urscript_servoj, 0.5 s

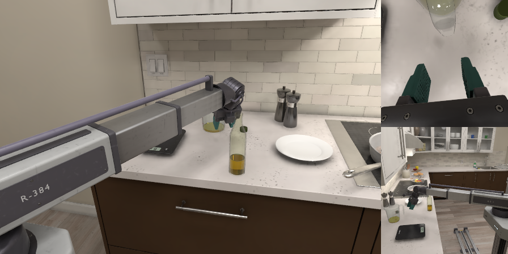R joints 26 179 179 24 -74 -57, 807 -296 96, 42 22 -88, 46 -89 -1, 50. Torso joints 702. Base. Camera -173 -429 529, 88 24 -41, 25 -97 -4
servoj([0.4590, 0.179, 0.179, 0.4119, -1.2885, -0.9909])
rq_move(119)
set_torso([0.702])
set_base([0.000, 0.000, 0.0000])

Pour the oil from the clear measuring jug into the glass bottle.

servoj([0.4685, 0.190, 0.190, 0.4138, -1.2871, -0.9993])
